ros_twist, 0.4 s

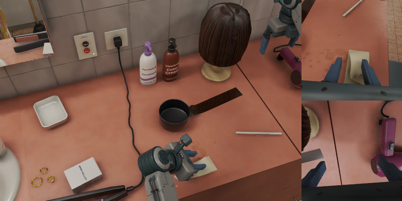R 725 -240 168, 0 0 -100, 0 -100 0, 110. L 459 175 33, 13 -75 -64, -99 -16 -2, 41. Camera 43 469 947, 59 -20 -78, -32 -95 0

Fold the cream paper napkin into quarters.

right_twist: {linear: {x: 0.000, y: 0.000, z: 0.000}, angular: {x: 0.00, y: 0.00, z: 0.00}}
right_gripper: {position: 0.110}
left_twist: {linear: {x: -0.049, y: 0.102, z: 0.070}, angular: {x: -0.02, y: 0.04, z: -0.23}}
left_gripper: {position: 0.070}
